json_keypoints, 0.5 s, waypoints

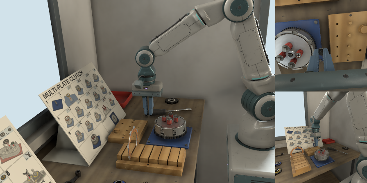R 481 78 935, -1 -1 -100, 100 -1 -1, 9. Base. Camera 230 1056 1402, 27 -90 -35, -96 -26 -6
{"arm": {"points": [481.8, 78.6, 1055.2, 466.8, 78.0, 935.3, 495.6, 77.7, 935.1]}, "base": [0.0, 0.0, 0.000]}

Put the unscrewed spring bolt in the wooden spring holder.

{"arm": {"points": [531.5, 87.1, 1024.0, 525.6, 94.8, 904.0, 535.6, 77.5, 904.1]}, "base": [-0.1, 0.0, 0.000]}
